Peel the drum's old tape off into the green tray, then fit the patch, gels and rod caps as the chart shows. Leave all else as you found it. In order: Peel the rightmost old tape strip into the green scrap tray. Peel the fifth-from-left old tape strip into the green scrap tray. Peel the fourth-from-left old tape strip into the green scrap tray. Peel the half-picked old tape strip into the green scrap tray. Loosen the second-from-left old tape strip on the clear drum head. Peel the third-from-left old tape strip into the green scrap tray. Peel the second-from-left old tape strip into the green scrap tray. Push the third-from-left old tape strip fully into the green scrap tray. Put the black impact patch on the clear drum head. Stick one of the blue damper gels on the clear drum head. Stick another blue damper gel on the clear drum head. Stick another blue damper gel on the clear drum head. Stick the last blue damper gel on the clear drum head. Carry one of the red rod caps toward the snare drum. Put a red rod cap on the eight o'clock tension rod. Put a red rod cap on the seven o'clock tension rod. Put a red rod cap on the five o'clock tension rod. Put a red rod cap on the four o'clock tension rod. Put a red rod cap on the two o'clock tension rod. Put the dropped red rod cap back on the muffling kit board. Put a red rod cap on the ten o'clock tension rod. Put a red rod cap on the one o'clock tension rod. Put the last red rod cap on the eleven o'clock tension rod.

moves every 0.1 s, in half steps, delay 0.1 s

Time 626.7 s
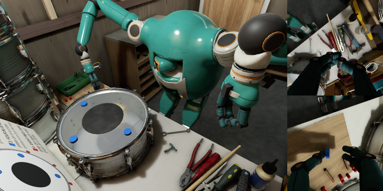C540 R418648452522591464548458423040t500469645i512526646m488526647e431542519 L552593324500600500520500402000t500499639i512507641m488500645e624550334

R505496495527500515500t500503500
R506496492530500517500
R504496493530500517500
R502496493526502518500t500501500
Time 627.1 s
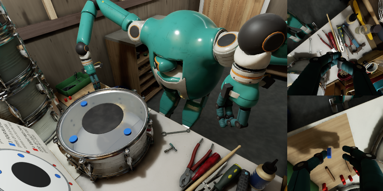C540 R418647451511598483552480417036t500473645i512526646m488526647e429543517 L552593324500600500520500402000t500499639i512507641m488500645e624550334

R503498495521502515500
R501498498513500511500
R499500498507500504500
hold
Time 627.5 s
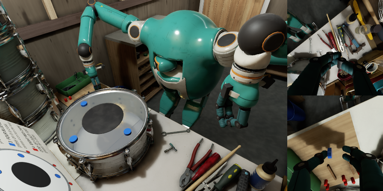C540 R418647450500600499552499415036t500474645i512526646m488526647e424551516 L552593324500600500520500402000t500499639i512507641m488500645e624550334

hold
Rt500499500
hold
R503502497495500497500
R506504492488500493500
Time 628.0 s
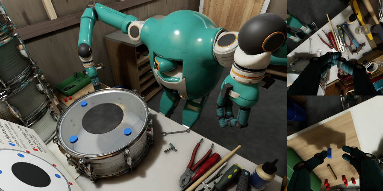C540 R418647450500600500552500415036t500473645i512526646m488526647e424553516 L552593324500600500520500402000t500499639i512507641m488500645e624550334

R509506487482500488500
R510506483477500485500
R511508480472500483500
R511508480472500483500
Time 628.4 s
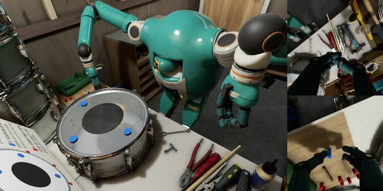C540 R420648447508599488552485416037t500473645i512526646m488526647e425549517 L552593324500600500520500402000t500499639i512507641m488500645e624550334

R508508483477500485500
R504508491483500490500
R500512494
R501516496496500499500
